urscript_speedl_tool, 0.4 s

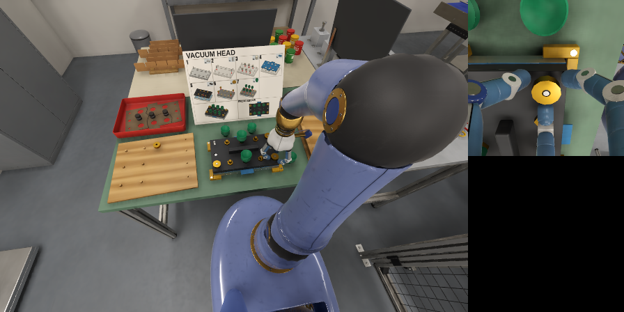R 158 575 368, 0 100 0, -37 0 -93, 36, tips 0 -26 147, 22 13 147, -23 12 147. Base. Head -9 57. Camera 636, 0 84 54, 100 0 0

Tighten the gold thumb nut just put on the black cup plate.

speedl(in_tool([0.000, 0.000, 0.000, 0.00, 0.00, 0.00]), a=5)
rq_move(236)
set_thumb([0.000, 0.023, 0.000])
set_index([-0.016, -0.010, -0.002])
set_middle([0.012, -0.005, -0.002])
set_base([0.000, 0.000, 0.000])
set_head([0.00, 0.00])
